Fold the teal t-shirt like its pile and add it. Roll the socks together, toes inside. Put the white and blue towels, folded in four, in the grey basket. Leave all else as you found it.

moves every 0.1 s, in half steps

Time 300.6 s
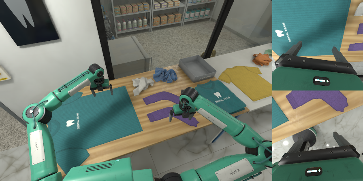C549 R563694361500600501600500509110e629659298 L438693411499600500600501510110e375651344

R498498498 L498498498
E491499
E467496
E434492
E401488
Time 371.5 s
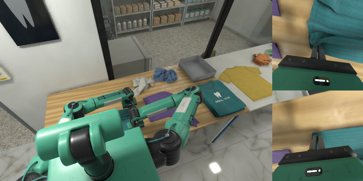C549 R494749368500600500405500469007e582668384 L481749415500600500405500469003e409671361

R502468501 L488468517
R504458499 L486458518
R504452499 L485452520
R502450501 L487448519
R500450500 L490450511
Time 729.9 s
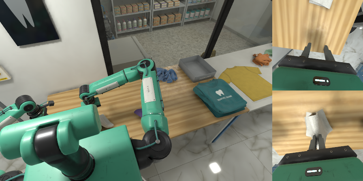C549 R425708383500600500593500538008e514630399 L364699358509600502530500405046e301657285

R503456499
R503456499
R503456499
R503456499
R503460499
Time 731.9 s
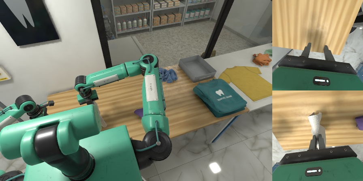C549 R425692383500600500593500538008e516621398 L364698358509600502530500405046e301657285

hold
hold
hold
hold
hold
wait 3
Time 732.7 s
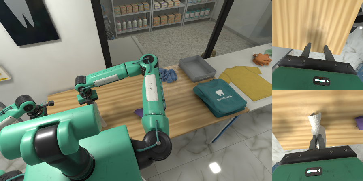C549 R425692383500600500593500538008e516621398 L364698358509600502530500405046e301657285

hold
hold
R504494499502504501500
R508490502502510501500
R511486506502514501500
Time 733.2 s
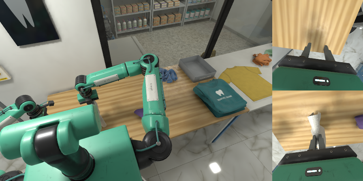C549 R425691384500600501594500533008e517620397 L364699358509600502530500405046e301657285

R514482509502516501500
R517478512503522503500
R519476512503526503500
R521476513503526503500
R520476515505526504500e525480493
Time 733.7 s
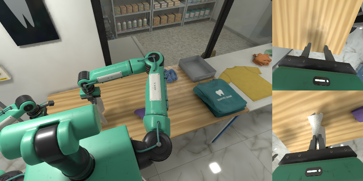C549 R430685388498600504599502513008e522617396 L364699358509600502530500405046e301657285

R522478515505526504500
R522478515503526503500
R522480517503526503500
R521480519503526503500
R521480519503526503500
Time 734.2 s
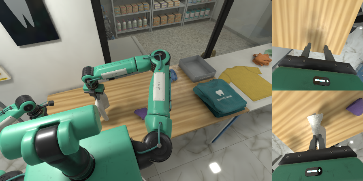C549 R435680393496600508599504489008e529613395 L364698358509600502530500405046e301657285

R522482517503528503500
R524486518505526504500
R523486520505526504500
R523486520503526503500
R525488520503526503500
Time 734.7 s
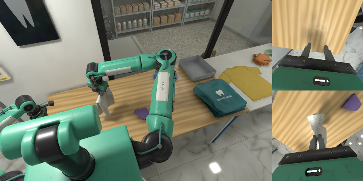C549 R441676399496599512593508465008e535611393 L364698358509600502530500405046e301657285

R524490522505526506500e523492493
R523490522506526508500
R523490522506526508500
R523490522506524508500
R524490524503524509500
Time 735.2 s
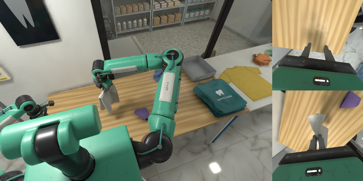C549 R447674405493598518582516445008e543610391 L364699358509600502530500405046e301657285

R525490527503526509500
R525492527506526508500
R523492526506524508500
R525492527506524508500 L501498498
R525492529506526508500
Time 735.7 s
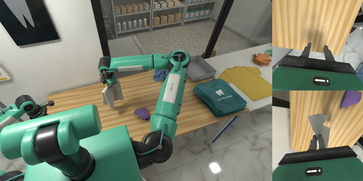C549 R452672412490597523568524430008e550611389 L364698358509600502530500405046e301657285

R525492529505526510500
R526492529503524509500e522500490
R528494532504524508500
R526494531506524508500
R526494531506524508500
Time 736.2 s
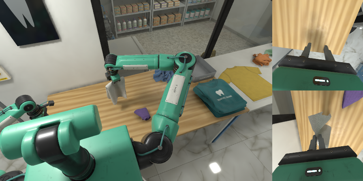C549 R460671422489595530546532417008e557611386 L364698358509600502530500405046e301657285

R528494532506526508500
R523496528504522508500
R520498523504518508500
R515498517503514505500
R511496512503510503500
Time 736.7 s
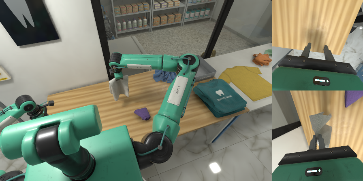C549 R465671429489593535529537412008e561613385 L364698358509600502530500405046e301657285

R506496506
hold
R503498499500502500500
hold
hold
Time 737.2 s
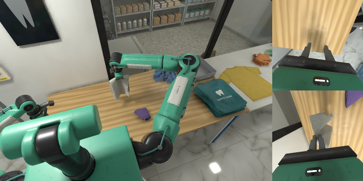C549 R466671430489593535528537411008e561613384 L364698358509600502530500405046e301657285

hold
hold
B500499500
B500495500
B500489500
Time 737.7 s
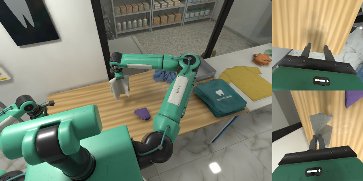C549 R466670430490593535528537411008e562613385 L365699358509600503530500405046e302657286

B500483500
B500477500
B500472500
B501467500
B501462500
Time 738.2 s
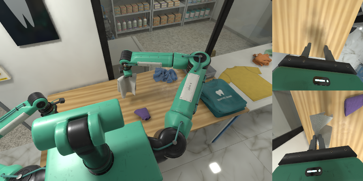C549 R481670435489593535528537411008e575613389 L379698363509600503530500405046e314657290

B500457500
B500453500
B501448500
B501444501
B500441501
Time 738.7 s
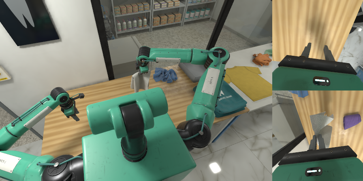C549 R504670443489593535528537411008e600613397 L403698371509600503530500405046e340657298

B500437500
B501435500
B501433500
B501430500
B500429500
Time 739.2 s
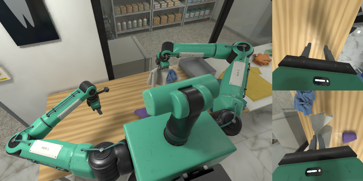C549 R542671455489593535528537411008e635613409 L441699383509600502530500405046e374657309

B500428500
B501427500
B501426500
B501427501
B501427501
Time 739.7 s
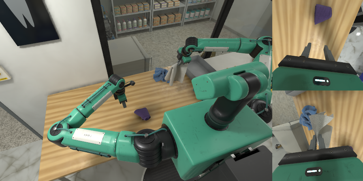C549 R577671466489593535528537411008e673613421 L475698394509600502531500405046e413657321

B501429500
B500431500
B500433500
B500434500
B501438500
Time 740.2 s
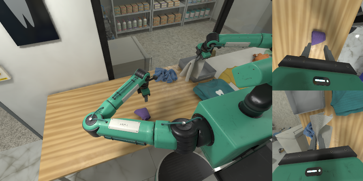C549 R616670479489593535528537411008e709613433 L515698407509600502531500405046e449657333

R501498498 B501441500
B501445500
B500449500
B500454500
B500457500
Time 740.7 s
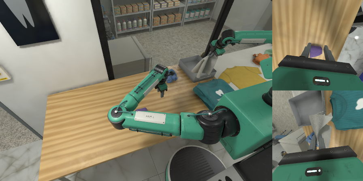C549 R643671488489593535528537411008e737613442 L542698416509600502531500405046e477657342

B501462501
B501467501
B500473500
B500479500
B500484500
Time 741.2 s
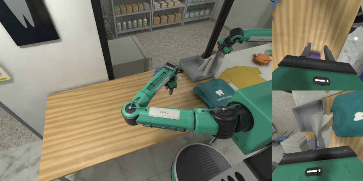C549 R658671493489593535528537411008e752613447 L556698421509600502531500405046e493657347

B500489500
hold
hold
hold
hold
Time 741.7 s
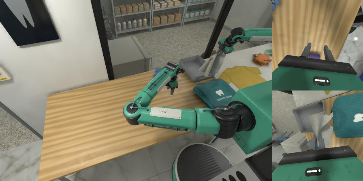C549 R659671493489593535528537411008e755613448 L558698421509600502531500405046e495657348

hold
hold
hold
hold
hold
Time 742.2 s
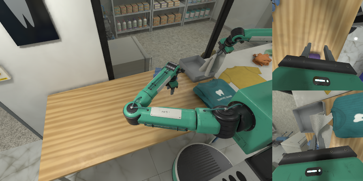C549 R659671493489593535528537411008e755613448 L558698421509600502531500405046e495657348

hold
hold
hold
hold
hold
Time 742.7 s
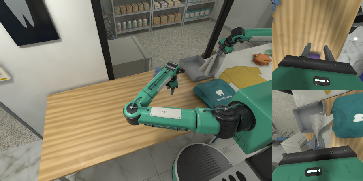C549 R659671493489593535528537411008e755613448 L558698421509600502531500405046e495657348

hold
hold
hold
hold
hold
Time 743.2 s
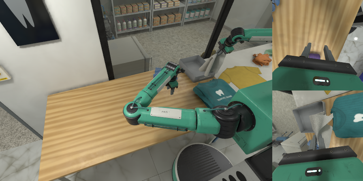C549 R659671493489593535528537411008e755613448 L558698421509600502531500405046e495657348

hold
hold
hold
hold
hold
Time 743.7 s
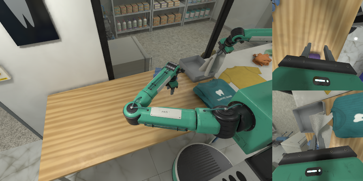C549 R659671493489593535528537411008e755613448 L558698421509600502531500405046e495657348

hold
hold
hold
hold
hold
R501498504
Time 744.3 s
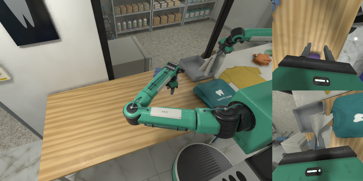C549 R659671493489593535528537411008e755613448 L558698421509600502531500405046e495657348

R500498513
R498498520502500501500
R497498528504502501500
R497498535504502501500
R495498541505500504500
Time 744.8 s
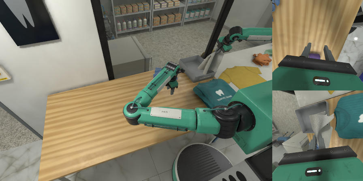C549 R658671500489592537528538412008e753614450 L558698421509600502531500405046e495657348

R495498542
R497498543504502501500
R495498542506502502500
R493498542506500502500
R495498542506500502500e478500510
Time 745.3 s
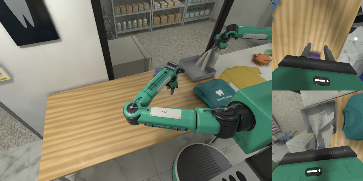C549 R656671512488591540527542413008e749616452 L558698421509600502531500405046e495657348

R495498542
R493498542506500502500
R491498541
R491498541506502502500
R489498541
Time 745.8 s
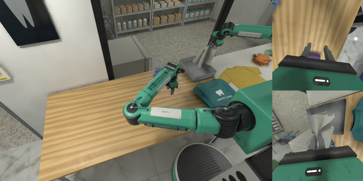C549 R654671525487589543527545415008e743617455 L558698421509600502531500405046e495657348

R491498541506500502500
R489498541
R489500541505500504500
R487500540507500504500
R489498543510500503500
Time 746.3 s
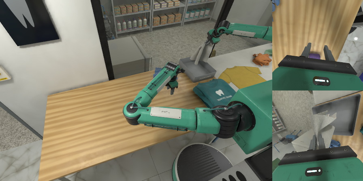C549 R650671536485588546526548416008e736619458 L558698421509600502531500405046e495657348

R488500544508502502500
R488502544508500502500
R488502544508500502500
R489502543510500503500
R487504540510500503500
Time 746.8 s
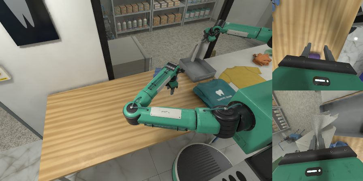C549 R647673548484585550525553419008e728623460 L558698421509600502531500405046e495657348

R487504540508500502500
R490506537508500502500
R491508535508500502500
R492510533508500502500
R490518532
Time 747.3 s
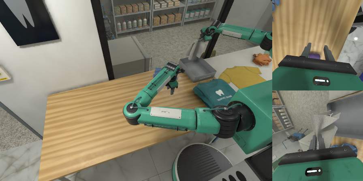C549 R643676560482581556524559423008e719627462 L558698421509600503531500405046e495657348

R490526530506500502500
R494532525506502502500
R496536518506500502500
R500538506
R503538499e486516504
